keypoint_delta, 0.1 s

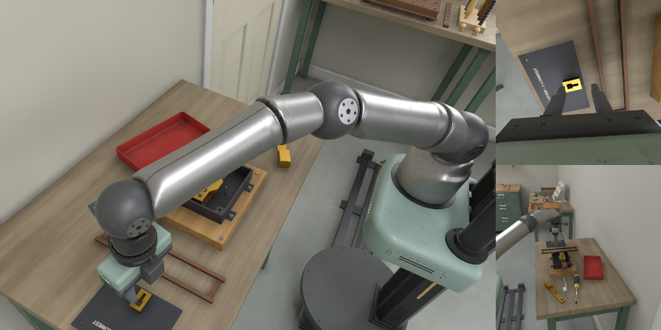R -115 611 275, 0 100 -1, 57 1 82, 45. Camera 665, 9 72 69, 99 -12 0

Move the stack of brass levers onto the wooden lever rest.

R509486522497500511504500489
